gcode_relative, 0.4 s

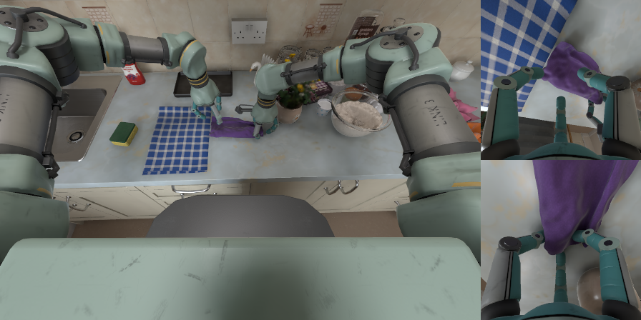R 550 -85 925, 1 0 -100, 86 -50 1, 41, tips 0 -30 147, 25 15 146, -24 13 147. L 575 100 990, 5 -14 -99, 88 -46 11, 61, tips 0 38 147, 34 -19 146, -34 -19 147. Base. Head 0 60. Camera 94 0 1485, 50 0 -87, 0 -100 0

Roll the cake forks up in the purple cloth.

T1 G91 G1 X-0.2 Y0.1 Z-0.3 A0.0 B0.0 C0.0 S25.7
T1 M100 (thumb) 0.0 6.0 0.1
T1 M100 (index) -4.5 -2.1 0.0
T1 M100 (middle) 5.7 -3.3 0.1
T2 G91 G1 X0.0 Y0.0 Z0.0 A0.0 B0.0 C0.0 S62.0
